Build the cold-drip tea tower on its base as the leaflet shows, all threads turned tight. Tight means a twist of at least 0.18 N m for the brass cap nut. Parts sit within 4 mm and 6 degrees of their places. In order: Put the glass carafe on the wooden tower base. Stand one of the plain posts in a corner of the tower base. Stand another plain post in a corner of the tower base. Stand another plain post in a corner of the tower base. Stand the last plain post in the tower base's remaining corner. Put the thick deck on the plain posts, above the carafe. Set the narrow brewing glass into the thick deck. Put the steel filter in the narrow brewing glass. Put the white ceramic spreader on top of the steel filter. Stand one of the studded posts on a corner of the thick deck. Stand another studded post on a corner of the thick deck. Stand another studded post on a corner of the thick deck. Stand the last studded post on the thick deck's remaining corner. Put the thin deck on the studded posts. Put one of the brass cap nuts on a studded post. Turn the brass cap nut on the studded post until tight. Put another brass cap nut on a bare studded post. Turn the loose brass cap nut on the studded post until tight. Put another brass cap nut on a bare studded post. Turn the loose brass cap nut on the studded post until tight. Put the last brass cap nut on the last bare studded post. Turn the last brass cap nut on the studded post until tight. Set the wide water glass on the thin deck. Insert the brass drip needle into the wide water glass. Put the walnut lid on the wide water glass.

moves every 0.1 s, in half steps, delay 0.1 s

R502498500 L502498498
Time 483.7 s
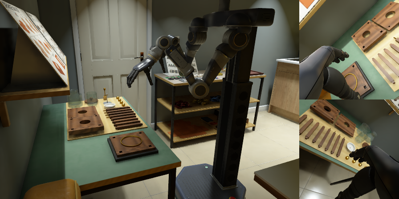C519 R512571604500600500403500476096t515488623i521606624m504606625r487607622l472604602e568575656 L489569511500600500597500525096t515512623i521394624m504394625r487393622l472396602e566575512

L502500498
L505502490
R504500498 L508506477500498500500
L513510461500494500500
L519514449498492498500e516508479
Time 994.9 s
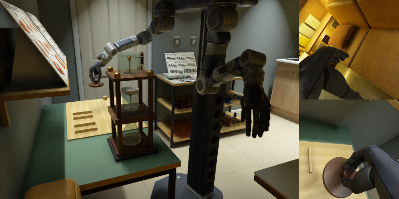C519 R412582589500600500404500526015t515531624i524563625m506561626r490543556l478541551e492515638 L584579408500600500521500598096t515512623i521394624m504394625r487393622l472396602e573566496

R545436424498478500500e482474498
R545436424498480500500e474472496
R545436424500480498500
R545436424500478498500
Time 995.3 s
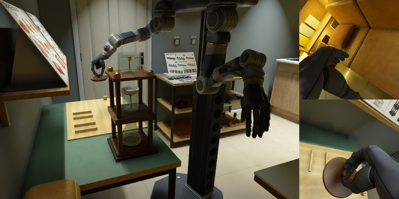C519 R421568572499600500401499510015t515531624i524563625m506561626r490543556l478541551e488509638 L584579408500600500521500598096t515512623i521394624m504394625r487393622l472396602e573566496

R545436426500478500500
R545436426500478500500e454470476
R545438426498478500500e451464470
R545438426500478500500
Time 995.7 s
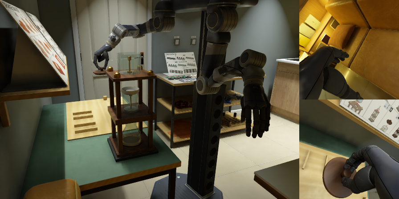C519 R432552553500600500400500492015t515531624i524563625m506561626r490543556l478541551e476501632 L584579408500600500521500598096t515512623i521394624m504394625r487393622l472396602e573566496

R545436424500480498500
R545436424500480498500
R545438426500478500500e445462441
R545438426500478500500e449458437 Le500498500
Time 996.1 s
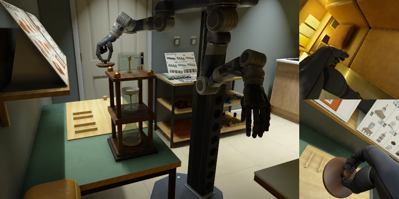C519 R440540539500600500402500478015t515531624i524563625m506561626r490543556l478541551e466496623 L584579408500600500521500598096t515512623i521394624m504394625r487393622l472396602e573566496

R545436426498478500500e454460430
R545436426498480500500e458456426
R545438426500480500500
R547440424500478500500
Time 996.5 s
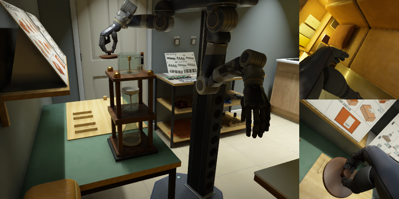C519 R451524520500600500408500460015t515531624i524563625m506561626r490543556l478541551e453484603 L584579408500600500521500598096t515512623i521394624m504394625r487393622l472396602e572566496

R547444422500476500500
R547450420500476500500e482464414
R550458416500476500500e488464415
R554466414498476500500e494472411
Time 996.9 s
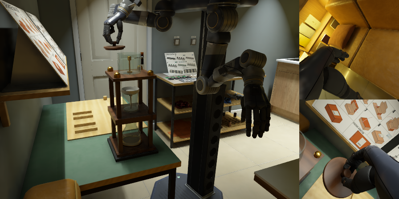C519 R459514504500600501415500447015t515531624i524563625m506561626r490543556l478541551e449478589 L584579408500600500521500598096t515512623i521394624m504394625r487393622l472396602e572566496

R554474412498476500500e498482409
R554482410500474500500e502490410
R552492414500474500500e507494416
R547500420498476500500e513498423
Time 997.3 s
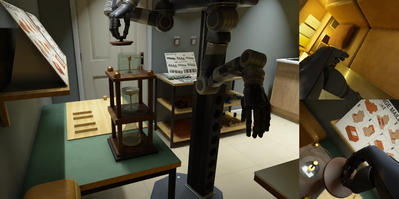C519 R472508482500600501429500429015t515531624i524563625m506561626r490543556l478541551e450473563 L584579408500600500521500598096t515512623i521394624m504394625r487393622l472396602e572566496

R538510439498482500500e509504445
R523522468498490500500
R509524491498496500500
hold
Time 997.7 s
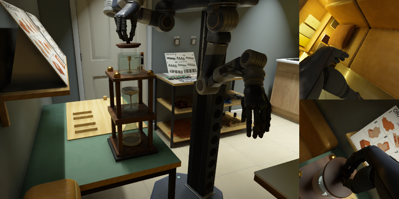C519 R479511470500600501437500422015t515531624i524563625m506561626r490543556l478541551e451473555 L584579407500600500521500598096t515512623i521394624m504394625r487393622l472396602e572566496

hold
hold
hold
hold
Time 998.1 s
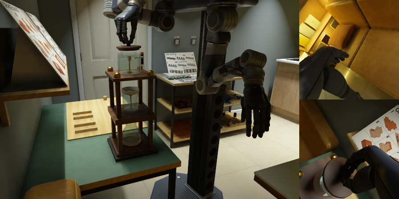C519 R479512470500600500438500422015t515531624i524563625m506561626r490543556l478541551e451475555 L584579408500600500521500598096t515512623i521394624m504394625r487393622l472396602e572566496

hold
R502500504
R501500506
hold
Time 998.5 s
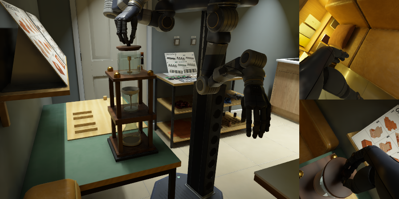C519 R479513470500600500438500422015t515531624i524563625m506561626r490543556l478541551e451475555 L584579408500600500521500598096t515512623i521394624m504394625r487393622l472396602e572566496

hold
Rt500514496i499493498
R504500502
R504508502500500502500
R506516505498500504500
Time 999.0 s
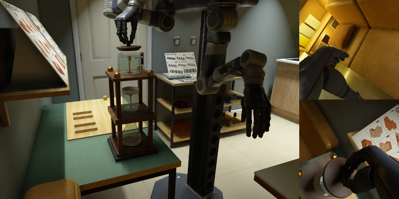C519 R479513471500600500438500422015t515531624i524562625m506561626r490543556l478541551e451475555 L584579408500600500521500598096t515512623i521394624m504394625r487393622l472396602e572566496

R506516505498500504500
R502514502
R502514502
R502512502
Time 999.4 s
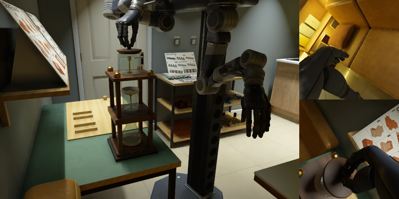C519 R480516471498600499438498422015t514531624i524562625m506561626r490543556l478541551e450476555 L584579408500600500521500598096t515512623i521394624m504394625r487393622l472396602e572566496

R502508502
hold
hold
Rt501511497i499495498m500495498
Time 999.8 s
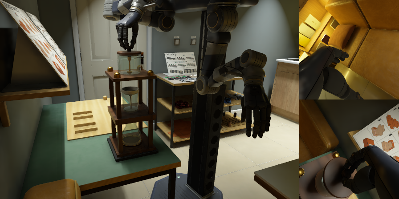C519 R479518471498600499438498422015t514531624i524562625m506561626r490543556l478541551e450477555 L584579408500600500521500598096t515512623i521394624m504394625r487393622l472396602e572566496

Rt500504499i500498499m500498499
Rt500499500i500501500m500501500
Rt500498500i500502500m500502500
Rt500497500i500503500m500503500
Rt500496500i500504500m500504500
Rt501492500i500508500m500509500r500500503l500499504
Rt501494500r500499504l500499503
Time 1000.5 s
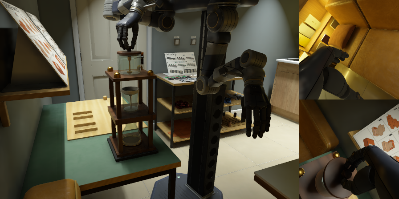C519 R479518471498600499438498422025t514527624i524567625m506566626r490543556l478541551e450477555 L584579408500600500521500598096t515512623i521394624m504394625r487393622l472396602e572566496

Rr500498507l501498506
Rr500499504l501500503
Rr500500503l500500503
Rr500500502l500500502
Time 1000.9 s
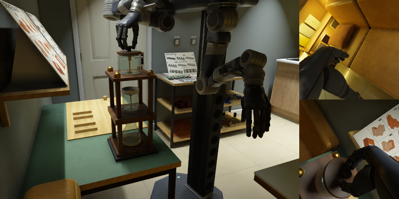C519 R480518471498600499438498422036t515522624i524572625m506573626r490541563l478540557e450477555 L584579408500600500521500598096t515512623i521394624m504394625r487393622l472396602e572566496

Rl500499502
Rr500500502
Rr500500502
R502496504t500496500i499504500m500504499l501500501
R502482504t500493500i499507500m500507499r500499501
R499466506m500506500e506480501
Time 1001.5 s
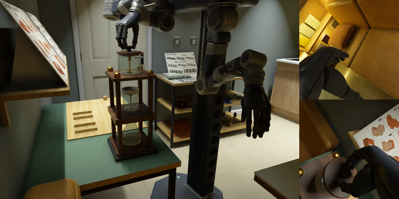C519 R480518471498600499438498422040t515520624i524575625m506575625r490541566l479539559e450477555 L584579408500600500521500598096t515512623i521394624m504394625r487393622l472396602e572566496

R499454516e503474514
R499450532
R497466560
R492484586
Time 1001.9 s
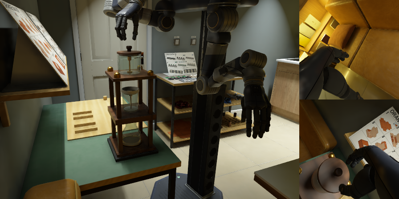C519 R479508478498600499438498422049t515515624i523579625m506579625r490540566l479539560e450472562 L584579407500600500521500598096t515512623i521394624m504394625r487393622l472396602e572566496

R489492597e490510587
R489494597e496512590
R491496598e500522592
R493496596e506526593
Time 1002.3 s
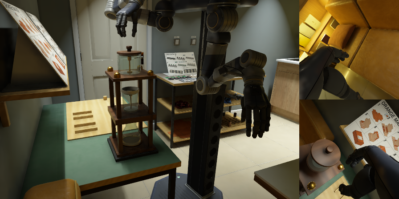C519 R477506496498600499438497422049t515515624i523579625m506579625r490540566l479539560e449474576 L584579408500600500521500598096t515512623i521394624m504394625r487393622l472396602e573566496

R494496586
R493496576
R495496558
R499498538
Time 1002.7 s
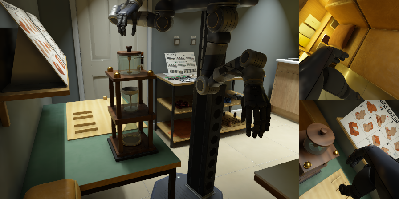C519 R475506514498600498438497422049t515515624i523579625m506579625r490540566l479539560e451481595 L584579408500600500521500598096t515512623i521394624m504394625r487393622l472396602e573566496

R500498518
hold
hold
hold
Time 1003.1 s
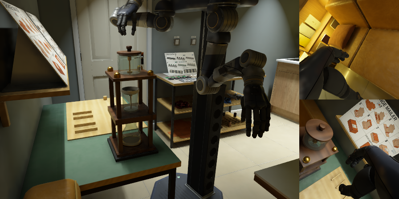C519 R474505517498600499438498422049t515515624i523579625m506579625r490540566l479539560e452483600 L584579408500600500521500598096t515512623i521394624m504394625r487393622l472396602e573566496

hold
hold
hold
hold
